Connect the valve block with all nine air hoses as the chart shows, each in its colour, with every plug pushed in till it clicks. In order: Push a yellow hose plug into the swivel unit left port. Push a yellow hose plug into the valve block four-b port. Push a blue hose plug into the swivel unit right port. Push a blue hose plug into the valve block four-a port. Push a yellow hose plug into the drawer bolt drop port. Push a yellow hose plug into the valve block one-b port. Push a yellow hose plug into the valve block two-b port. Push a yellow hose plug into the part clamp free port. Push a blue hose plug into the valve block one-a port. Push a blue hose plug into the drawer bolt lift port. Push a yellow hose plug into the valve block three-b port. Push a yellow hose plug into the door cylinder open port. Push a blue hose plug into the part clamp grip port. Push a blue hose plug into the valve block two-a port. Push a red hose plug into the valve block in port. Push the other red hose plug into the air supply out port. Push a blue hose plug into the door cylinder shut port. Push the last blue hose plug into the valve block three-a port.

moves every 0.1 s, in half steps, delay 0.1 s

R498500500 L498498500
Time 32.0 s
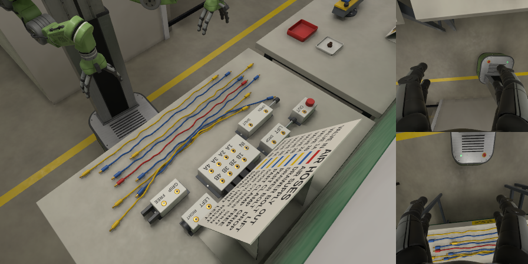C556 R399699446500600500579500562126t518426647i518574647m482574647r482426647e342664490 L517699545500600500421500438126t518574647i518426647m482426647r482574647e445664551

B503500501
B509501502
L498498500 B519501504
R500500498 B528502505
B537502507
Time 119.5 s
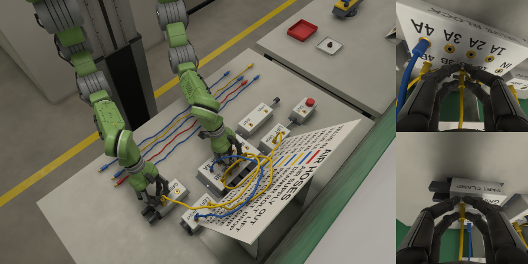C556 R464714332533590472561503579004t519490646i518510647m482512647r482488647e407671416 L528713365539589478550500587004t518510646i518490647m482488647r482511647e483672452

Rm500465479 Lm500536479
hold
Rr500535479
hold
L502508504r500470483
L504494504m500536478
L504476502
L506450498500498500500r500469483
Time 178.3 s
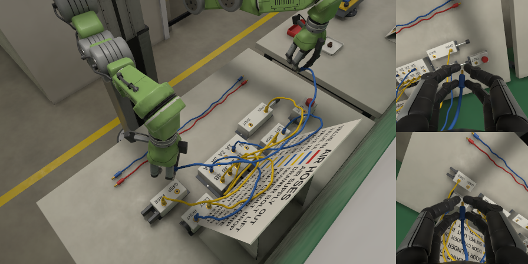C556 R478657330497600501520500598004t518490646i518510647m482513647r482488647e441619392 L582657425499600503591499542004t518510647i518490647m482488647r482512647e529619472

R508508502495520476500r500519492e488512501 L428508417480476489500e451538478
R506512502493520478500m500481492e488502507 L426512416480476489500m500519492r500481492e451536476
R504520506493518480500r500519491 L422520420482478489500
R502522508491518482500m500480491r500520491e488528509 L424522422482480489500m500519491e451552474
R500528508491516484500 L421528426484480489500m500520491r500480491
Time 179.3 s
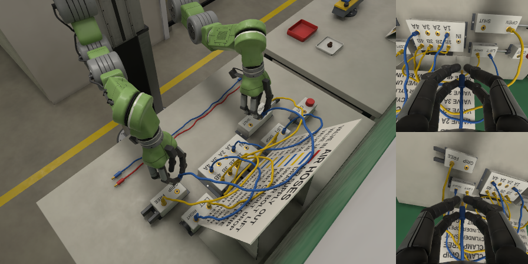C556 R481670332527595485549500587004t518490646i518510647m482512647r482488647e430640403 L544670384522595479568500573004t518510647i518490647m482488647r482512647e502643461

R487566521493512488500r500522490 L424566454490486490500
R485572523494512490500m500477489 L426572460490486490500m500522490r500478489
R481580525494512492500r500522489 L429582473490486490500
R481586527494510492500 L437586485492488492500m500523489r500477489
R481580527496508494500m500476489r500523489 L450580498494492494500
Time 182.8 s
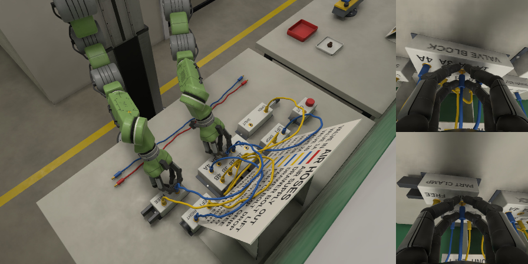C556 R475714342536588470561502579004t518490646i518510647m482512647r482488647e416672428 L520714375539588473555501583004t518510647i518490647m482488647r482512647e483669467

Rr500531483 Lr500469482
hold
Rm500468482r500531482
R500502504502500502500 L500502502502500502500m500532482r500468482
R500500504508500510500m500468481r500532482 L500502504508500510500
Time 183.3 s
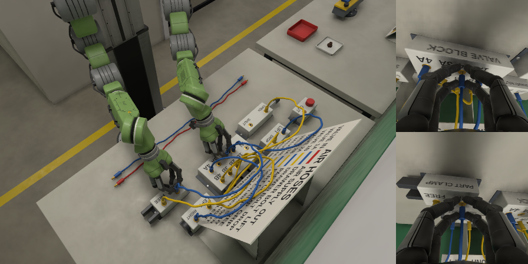C556 R475714342536588470561503579004t518490646i518510647m482512647r482488647e416673428 L519714375539588473555501583004t518510647i518490647m482488647r482512647e483670467

R502500502513502519500 L500500504513500519500
R502500500517502523500 L502500502515500523500r500468481
R502498502517500523500m500467481 L502500502515500525500
R500496502517500523500r500533481 L502498502515500525500m500533481r500467481
R500498504517500521500 L500500504515500523500
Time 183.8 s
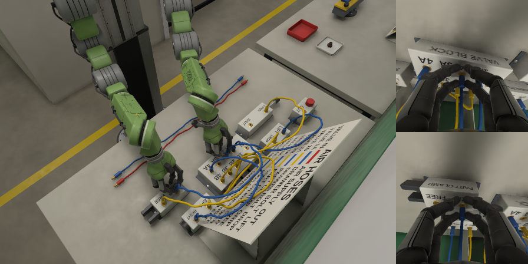C556 R475714342523595479561503579004t518490646i518510647m482511647r482488647e421667421 L519715375526595482555501583004t518510647i518490647m482488647r482512647e487663462

R500510504511500515500 L498510506509500514500
R500520504m500467480 L496520506
R498528506 L496530508m500534481r500466481
R496536506m500466480 L496534508
Rr500534481 L498528504r500466480
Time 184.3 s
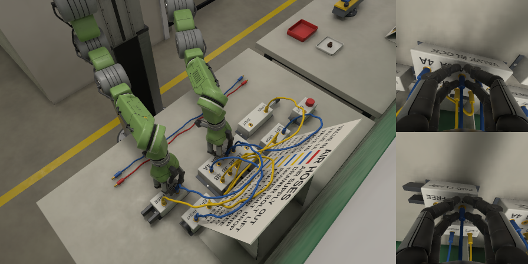C556 R475715342515598485561503579004t518490646i518510647m482511646r482488647e426664416 L519716375516598487555502584004t518510647i518490647m482488647r482512647e490659458

R500520502m500467481 L500522504m500534480
R500512500 L500514502
R500506500t500496500i500505500m500470482r500531481 L502506502504500502500t500505501i500495501m500531482r500469482
R500504502t500490500i500510500m500476485r500525484 L502504502t500512501i500488501m500524484r500475484
Rm500478485r500523484 Lt500512500i500489500m500523484r500477484
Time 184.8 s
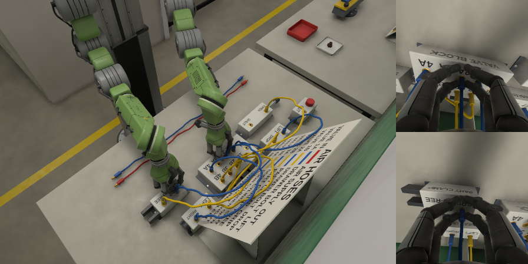C556 R475716342514598486561503579005t518490646i518510647m482511646r482488647e425664416 L519716375516598488555502583004t518510646i518490647m482488647r482511647e490659457

R500504502m500479486r500522485 L500504504t500509500m500522485r500478485
Rm500481488r500520487 Lt500506500i500493500m500521486r500480486
Ri500504501m500482489r500519488 Lt500505501i500494501m500519488r500481488
Ri500505502m500484491r500518490 Lm500518489r500482489
Rm500485492r500517491 Lt500504501i500497501m500510496r500490496
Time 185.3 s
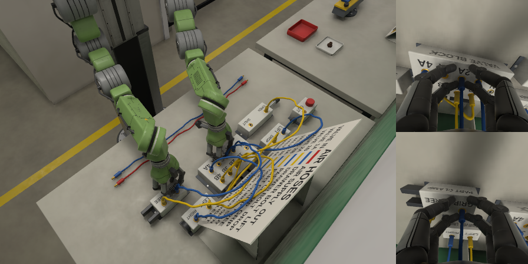C556 R475716342513598487561502580019t518482646i518517645m482511643r482488643e426664416 L519717375515598489555501583021t518519645i518482645m482488644r482512644e490658457

Rt500498501i500506502m500486494r500516492 Lt500498500i500504499m500506499r500495499
Rm500487494r500514493 Lt500493498i500511497m500509498r500492498
Ri500507502m500489495r500513494 Lt500488496i500517494m500515494r500486494
Rm500490496r500512495 Lt500491497i500512496m500513495r500488495
Rt500498501i500507503m500491497r500511496 Lt500506503i500490504m500492502r500509503
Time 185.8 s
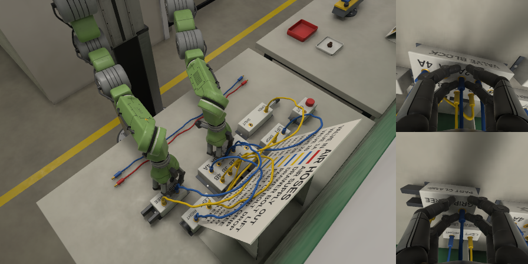C556 R475716342513598487561502580021t518481646i518518646m482512643r482488643e426664416 L519717375515598489555501583002t518511643i518493642m482487644r482512644e490659457

Rm500493498r500509497 Lm500491503r500510503
Rt500498501i500507503m500494499r500508497 Lm500490503r500512503
Rm500495499r500507498 Lm500495501
Rt500499500m500496499r500505498 Lt500503501i500495501m500500499r500507501
Rt500501500m500497500r500504499 Lt500503501m500502499r500504501
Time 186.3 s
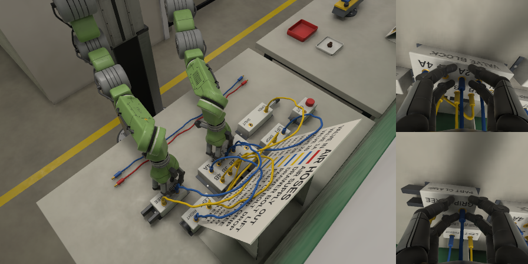C556 R475716342513598487561502580024t518480647i518519647m482513645r482488644e426664416 L519716375515598489555501583018t518518646i518483646m482478647r482522647e490659457

Rt500501499m500498500r500503499 Li500495502
R502500502m500499500r500502500 L502498502t500503501r500501501
R500492504m500501500r500501500 L500488504
R498480504i500506502m500502501r500499501 L500476506500502500500i500496501r500499500
R492464508498498502500i500503501m500503501r500499501 L495462514502508500500t500499500i500499500r500498499
R486456509500494506500i500497498m500504501r500498500 L493456524504514498500i500501500r500496499
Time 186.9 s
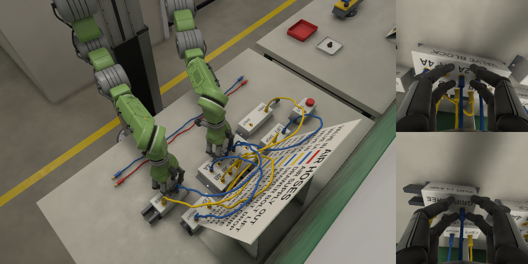C556 R475714342513598487561502580028t518480646i518525649m482515646r482486645e425663416 L519714376515598489556501583027t518521647i518478647m482480646r482524648e490658458

R481460511503488514500i500495498m500504501r500496501 L492460534510524498500i500502499
R482470509505482522500r500495500 L496468538516532501500
R482476507503476526500m500502500r500496501 L500476542520536501500
R482478507503476528500m500499500r500499500 L506480548522536503500t500498500i500502500m500502501r500498500
R478480509503476528500t500504499i500493498m500493498r500507499 L507482556522534503500t500495499i500505499m500505499r500494498
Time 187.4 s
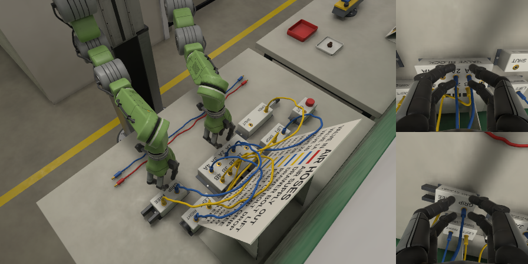C556 R469706344499599490547509588024t518480646i518520647m482519647r482481646e427657415 L518705384513599496574493566023t518520647i518480646m482480646r482520647e490657460

R473480511503478528500t500502500i500498500m500499500r500501500 L509482562524534503500t500498499i500502500m500502500r500498499
R469482513501478528500t500505499i500492498m500493498r500507498 L511484571526534503500
R465482512501478528500t500499501i500501501m500503501r500497501 L516486577526534503500r500502501
R463486512501478528500 L520488583526532503500
R461488510499478528500 L524490587528530503500
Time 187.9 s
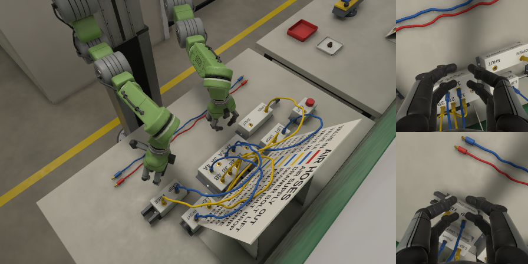C556 R461701346478597489526517595016t518484646i518515646m482514646r482485646e430650415 L521702401512599512591484539019t518518646i518483646m482483646r482518646e491653466

R459492510499478530500 L528492591530530503500
R457494512499478530500i500501500 L531496598530530503500t500500501
R455494512499478528500e493508520 L533498602532530504500
R453496512499476528500 L535498602532530504500
R451500510499478528500e489520522 L537500602532530502500e500492536
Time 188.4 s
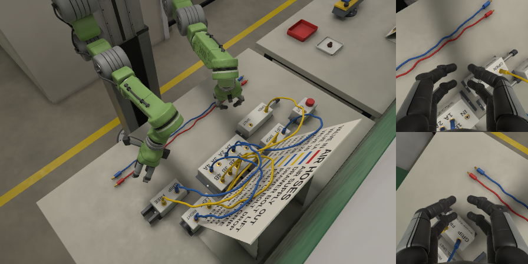C556 R450699348458589482502521598020t518482647i518518647m482517647r482482647e429648420 L529700425515594532598481510019t518518647i518483646m482483646r482519647e491647476

R452502508499478528500e487526521 L539504602532528502500e498512536
R452504508499478528500e487532523 L539506598534528502500e498520534
R454504506499478528500e491516514 L540506596534526500500e496520534
R454508506499478530500e494502510 L538510594534526498500e494524534
R456508506497478528500e493494514 L538508588534526498500e492528534
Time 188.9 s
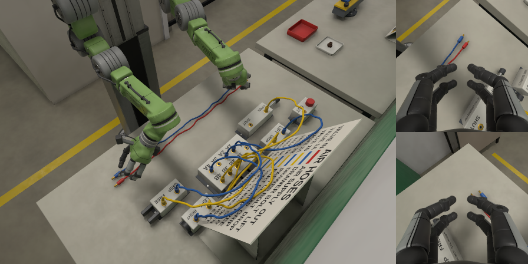C556 R437700349442576471477519596020t518482647i518518647m482517647r482482647e424654426 L539701450524583550597483481019t518518647i518483646m482483646r482519647e490649487

R458514508497476528500 L536512584534526498500e491532532
R462514506497476526500e487508519 L532514578534526496500e489538531
R466514504497476528500e491500514 L531516570534526494500e485540531
R468516502495478528500 L527516561532526494500
R472522505495476526500 L524518553532526492500
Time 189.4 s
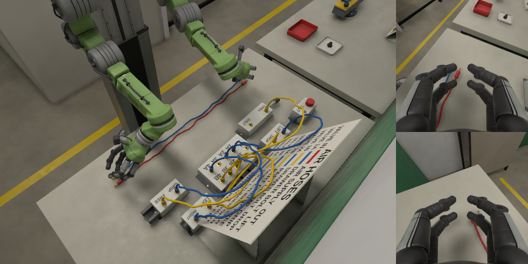C556 R427703350432560457454512588020t518482647i518518647m482518647r482482647e420654433 L549704470540565564589490455019t518518647i518483646m482483646r482519647e487657496

R476524505495476526500 L518520545533526490500
R482524505493476526500 L512522535531526489500
R486524503493478526500 L509524526529524489500
R492522504493480522500 L505520516525522489500
R496518504495484518500 L502516508520518491500
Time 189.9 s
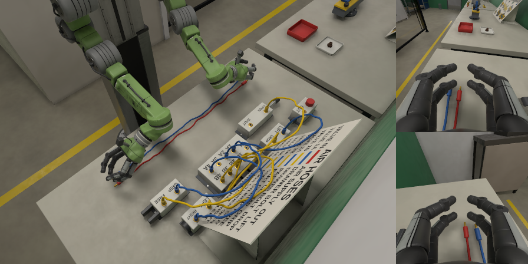C556 R422709350431542441436503577020t518482647i518518647m482518647r482482647e415658440 L553709479559543568576497435019t518518647i518483646m482483646r482519647e483664503

R498514502495490512500 L500512504512512493500
R498508502498494506500 L500508504508506494500
R500502502498496504500 L498502502504504498500
L498500502
R498500502 L498500502
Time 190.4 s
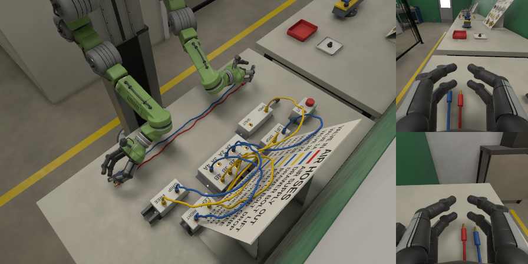C556 R422711350433534435430500572020t518482647i518518647m482518647r482482647e414661442 L554711480566534566571500429019t518518647i518483646m482483646r482519647e481667505

R498500502
L500500502500500498500
hold
hold
L498498500
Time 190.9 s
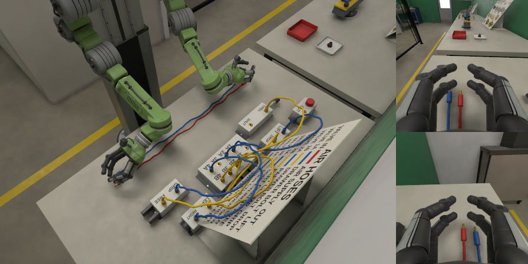C556 R422711350433534435430500572020t518482647i518518647m482518647r482482647e414661442 L554711480567534566571500429019t518518647i518483646m482483646r482519647e481668505

hold
R498500502
R498500500
Re485550513
Re485550513
hold
